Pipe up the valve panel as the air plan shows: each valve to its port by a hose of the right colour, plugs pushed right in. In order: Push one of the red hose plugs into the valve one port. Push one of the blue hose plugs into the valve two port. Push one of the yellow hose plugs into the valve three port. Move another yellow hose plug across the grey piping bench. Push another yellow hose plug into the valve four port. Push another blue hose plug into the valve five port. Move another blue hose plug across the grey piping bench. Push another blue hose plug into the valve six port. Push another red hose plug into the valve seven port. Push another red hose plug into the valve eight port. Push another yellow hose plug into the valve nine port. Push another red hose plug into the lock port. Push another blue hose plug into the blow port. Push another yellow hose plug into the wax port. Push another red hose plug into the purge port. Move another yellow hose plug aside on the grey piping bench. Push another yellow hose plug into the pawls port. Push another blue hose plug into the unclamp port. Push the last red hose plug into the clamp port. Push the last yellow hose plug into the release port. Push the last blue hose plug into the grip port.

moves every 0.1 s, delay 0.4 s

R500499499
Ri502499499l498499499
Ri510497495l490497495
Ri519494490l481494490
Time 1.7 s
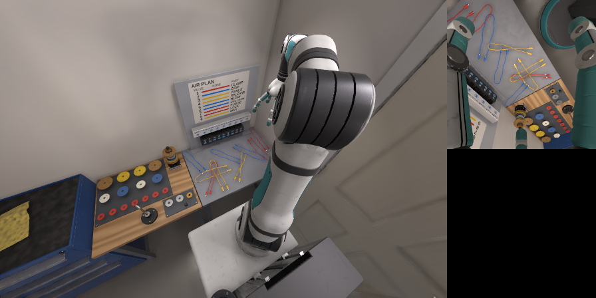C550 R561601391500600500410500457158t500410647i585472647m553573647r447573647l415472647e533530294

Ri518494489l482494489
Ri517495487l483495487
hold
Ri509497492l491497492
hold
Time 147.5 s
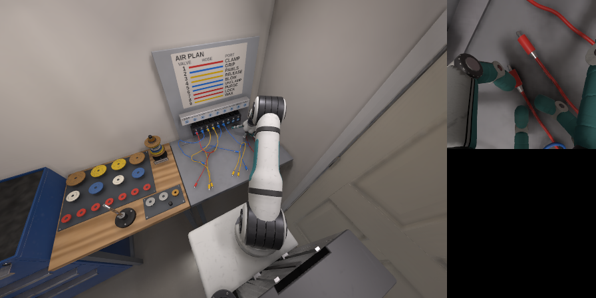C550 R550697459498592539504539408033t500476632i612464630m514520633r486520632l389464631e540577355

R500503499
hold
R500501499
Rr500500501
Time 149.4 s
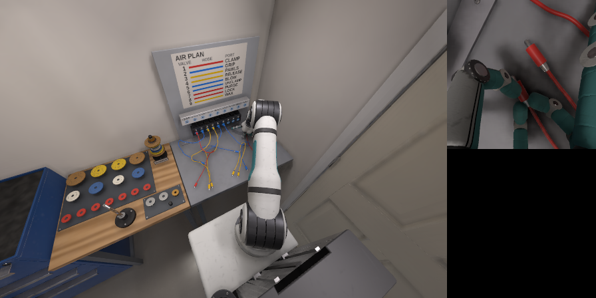C550 R549702462498592540504540408014t500486630i604466637m510512632r489512631l396466637e539581357

R500499499l504501502
R500496499i501499499l505501503
R500493499
R500490499
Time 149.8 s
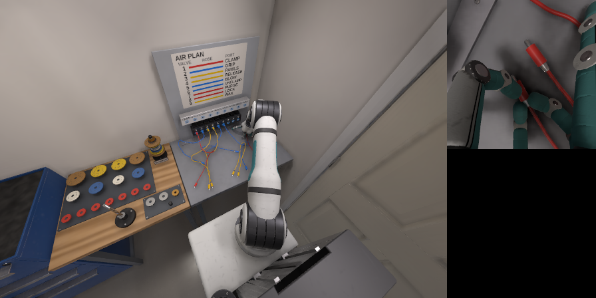C550 R549702462498592540504540408014t500487630i601467640m510512632r489512631l401468640e539581358

R500487499
R500484499
R500482499
R500481499
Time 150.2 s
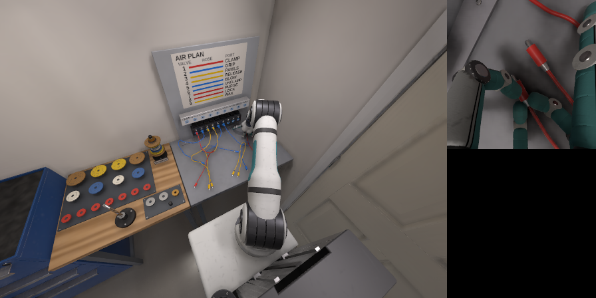C550 R549700462498592540504540408014t500487630i599467640m510512632r489512631l406469643e539580357

R500482499
R500488499
hold
hold
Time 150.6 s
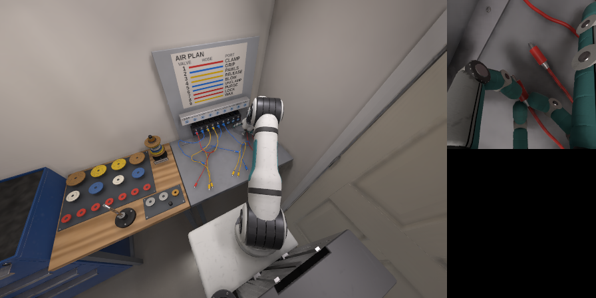C550 R549693462498592540504540409014t500487630i599467641m510512632r489512631l407469643e539575355

hold
hold
R496495497500499501500t500501500m497498498
R492491495499498503500t500502499i502500498r503498498l502501501
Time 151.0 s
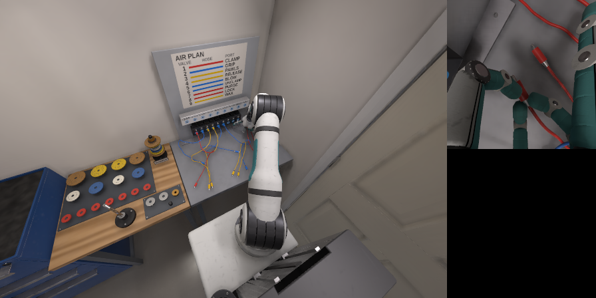C550 R549690462498592540504540408014t500487630i599467641m510512632r489512631l407469643e539574354

R487486493499497507500i502500499m496498497
R483483491498496511500i502500499m496497497r504498498l503501501
R481483489498494515500t500501500r504498498l503501501
R480485489500493519500i501500499
R480490489501494521500
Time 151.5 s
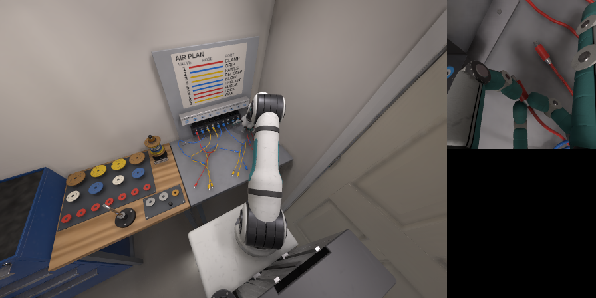C550 R546687461494592539505539408013t500488629i598468641m510511632r489511631l407470644e539571352

R480494488503494522500
R479499487504494523500i497501502
R479503487506495523500i496501502m496499498
R478508487507497521500
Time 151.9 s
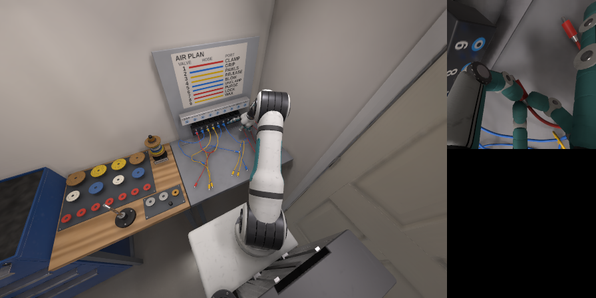C550 R538681457473589537504539408011t500489629i600468640m511510631r490511631l411471645e541569351

R479510490507499518500
R482508500506499512500i497501502
R486504509505499507500i496501502
R491502509t500499502m497501500r503499499
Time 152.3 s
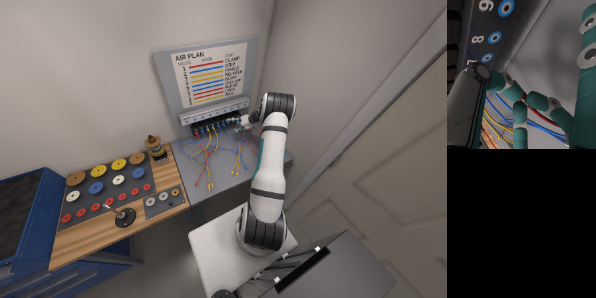C550 R528680453443572539497546411010t500489629i597469642m510509631r490511631l411471645e545571351

R496500506501500501500i499500500
R498498503t500499501i499500500l499500500
Rm497500499
hold
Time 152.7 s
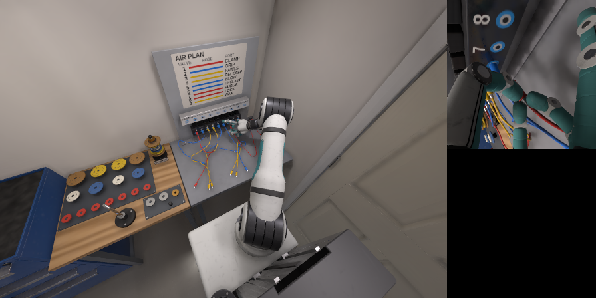C550 R519683453430556544489553416010t500489629i593470644m510509631r490511631l411471645e546577354

hold
hold
R499500504498503504500
R498501508495505507500
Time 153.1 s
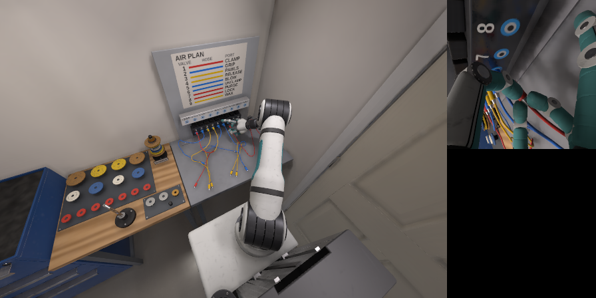C550 R518683455429555544489553416011t500488630i591470644m510510632r490511632l410471645e546579355

R497501509494506508500
R496499509495506508500
R496499508497504505500
R496499507
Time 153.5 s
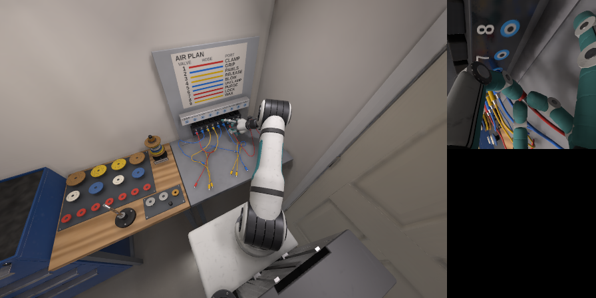C550 R518684457428553545484551415011t500488630i591470644m510509632r490511632l410471645e546581356

R496499505
R497498504
R500496504
R502495503
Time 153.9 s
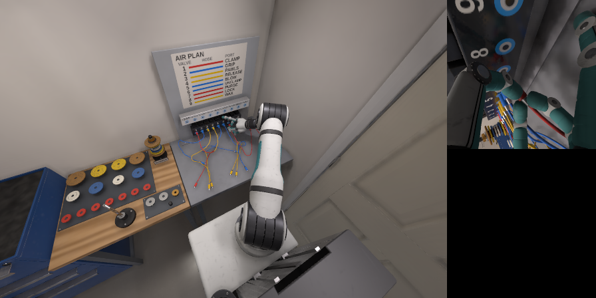C550 R516684461427549547474543414011t500488630i591470644m510509632r490511632l410471645e546585358

R503493503t500500499i499501500l501500500
R503493503t500501499m496499498r503497497
Ri499500501m496498497
R500497501
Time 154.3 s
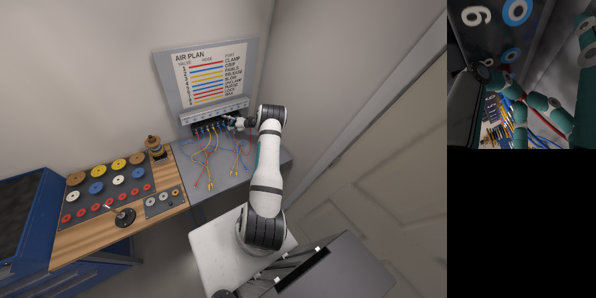C550 R516684463427550547474543414012t500488630i591470644m510510632r490512632l410471645e546586358

hold
hold
hold
hold
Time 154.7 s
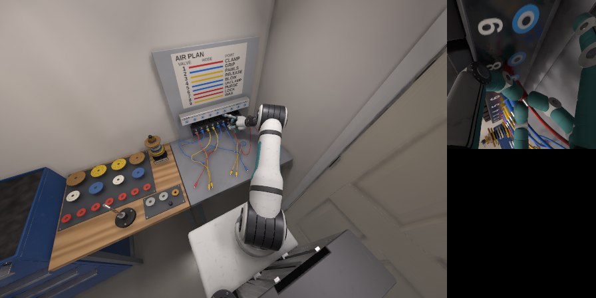C550 R517682464427550547474543414012t500489629i590471645m511510632r490513632l411471645e546586358

hold
hold
Rm496499498
hold
